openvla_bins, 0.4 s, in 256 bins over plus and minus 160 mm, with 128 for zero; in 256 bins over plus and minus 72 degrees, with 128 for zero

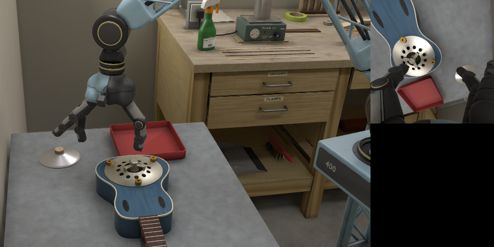R -185 37 1290, -8 90 42, -98 -14 12, 121, tips 0 -72 177, 30 125 157, 0 72 178, -30 124 157. Camera 780, 7 -88 -46

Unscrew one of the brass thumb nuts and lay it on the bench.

125 136 132 130 129 127 176 128 134 127 128 128 128 128 123 128 128 128 128
